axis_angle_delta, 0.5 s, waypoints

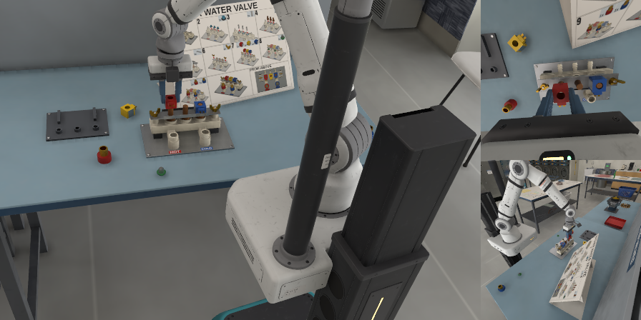R 495 247 124, 0 0 -100, -13 -99 0, 29. Base. Camera -607 564 893, 68 -34 -65, -38 -92 9

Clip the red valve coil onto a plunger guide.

position: 0.0 0.0 -2.3; gripper: 0.0
base: 0.0 0.0 0.0
